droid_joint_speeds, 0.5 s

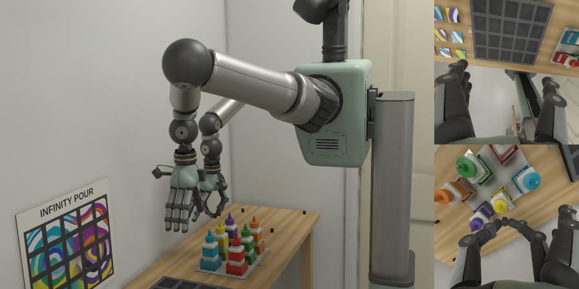R joints 93 25 -116 103 -65 -3 113, 482 -112 992, 0 1 -100, 60 80 1, 9, tips 0 -17 145, 23 91 138, 0 9 147, -23 90 138. L joints 127 55 -133 134 -68 7 -107, 391 275 1125, 0 0 -100, 0 -100 0, 126, tips 0 76 145, 23 -74 147, 0 -74 147, -23 -74 147. Torso joints 906. Base. Camera -158 1394 1575, 37 -91 -20, -93 -37 -4

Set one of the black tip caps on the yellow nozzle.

[0.01, 0.04, 0.01, 0.13, -0.02, -0.04, 0.08, 1.00, 0.000, 0.000, 0.000, 0.000, 0.000, 0.000, 0.000, 0.000, 0.000, 0.000, 0.000, 0.000, 0.00, 0.00, 0.00, 0.00, 0.00, 0.00, 0.00, 0.00, 0.000, 0.000, 0.000, 0.000, 0.000, 0.000, 0.000, 0.000, 0.000, 0.000, 0.000, 0.000, 0.001, 0.000, 0.000, 0.000]
